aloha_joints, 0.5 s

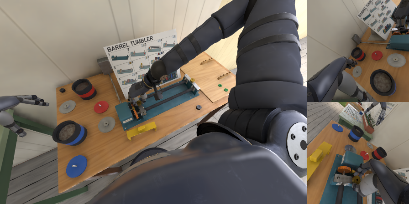R joints 119 39 -140 127 75 -17 21, 399 -79 922, 0 0 -100, 33 94 0, 20, tips 14 28 124, 24 62 125, 6 63 126, -10 43 56, -22 42 51. L joints 64 87 -54 129 88 -62 13, 430 302 1040, 0 0 -100, -87 50 0, 96, tips 15 12 123, 21 -106 124, 4 -106 125, -13 -107 122, -28 -104 102. Torso joints 690. Base. Camera 112 -28 1387, 47 -23 -85, -43 -90 0
[1.121, 1.520, -0.945, 2.245, 1.529, -1.090, 0.223, 1.00, 0.015, 0.012, 0.123, 0.021, -0.106, 0.124, 0.004, -0.106, 0.125, -0.013, -0.107, 0.122, -0.028, -0.104, 0.102, 2.069, 0.680, -2.437, 2.221, 1.304, -0.291, 0.371, 0.20, 0.014, 0.028, 0.124, 0.024, 0.062, 0.125, 0.006, 0.063, 0.126, -0.010, 0.043, 0.056, -0.022, 0.042, 0.051, 0.690, 0.000, 0.000, 0.000]

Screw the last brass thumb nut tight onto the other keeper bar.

[1.121, 1.518, -0.945, 2.245, 1.527, -1.091, 0.224, 1.00, 0.015, 0.012, 0.123, 0.021, -0.106, 0.124, 0.004, -0.106, 0.125, -0.013, -0.107, 0.122, -0.028, -0.104, 0.102, 1.794, 0.786, -2.113, 2.367, 0.746, -0.849, 1.215, 0.05, 0.015, 0.043, 0.120, 0.023, 0.054, 0.123, 0.006, 0.054, 0.122, -0.010, 0.042, 0.056, -0.022, 0.042, 0.051, 0.691, 0.000, 0.000, 0.000]
